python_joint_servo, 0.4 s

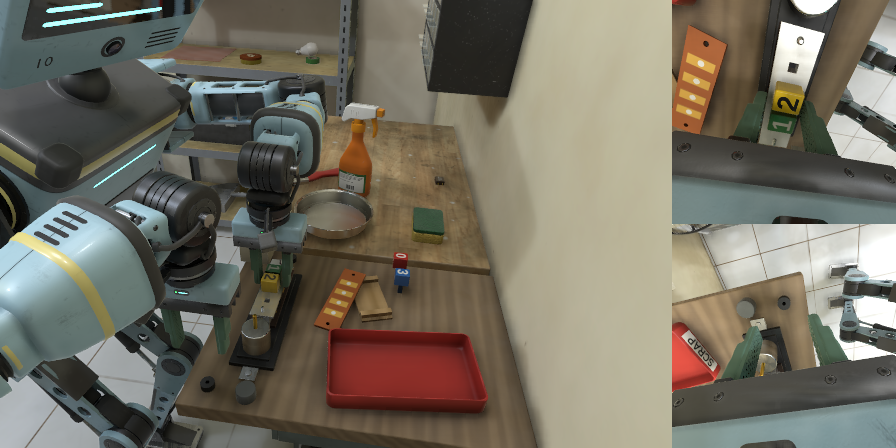R joints 129 54 -86 127 101 -96 -22, 405 -222 99, -1 0 -100, -100 -9 1, 53. L joints 128 8 -91 97 96 -89 4, 441 -38 68, 0 -1 -100, -100 -9 0, 38. Torso joints 350. Base. Camera 655 -587 563, -16 82 -55, 97 22 4
right.servo_j([2.251, 0.949, -1.494, 2.214, 1.755, -1.678, -0.384])
right.gripper.move(0.053)
left.servo_j([2.228, 0.144, -1.583, 1.699, 1.683, -1.556, 0.071])
left.gripper.move(0.038)
torso.move(0.350)
base.move(0.000, 0.000, 0.000)

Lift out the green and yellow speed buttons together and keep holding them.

left.gripper.move(0.020)
